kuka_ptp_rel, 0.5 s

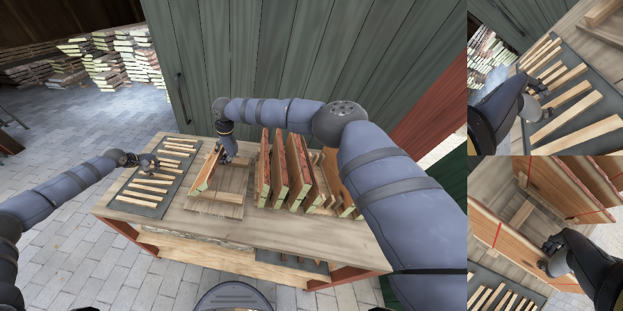R joints 97 1 -109 61 105 -78 157, 600 60 1032, 10 58 -81, -14 -80 -59, 17, tips 17 30 124, 22 63 125, 4 62 124, -12 61 121, -27 59 108. L joints 52 57 -66 74 70 -39 5, 625 396 892, 0 0 -100, -98 21 0, 28, tips 15 -26 124, 24 -69 126, 6 -68 125, -10 -40 66, -21 -39 60. Torso joints 782. Base. Head 0 45. Camera 133 1 1496, 71 0 -71, 0 -100 0

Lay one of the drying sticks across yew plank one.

R: PTP_REL {A1 -1.84, A2 -0.49, A3 0.13, A4 -0.82, A5 -0.77, A6 1.86, A7 0.13}
R: GRIP(2.4)
L: PTP_REL {A1 0.02, A2 -0.10, A3 0.01, A4 -0.21, A5 0.13, A6 0.00, A7 -0.19}
L: GRIP(28.0)
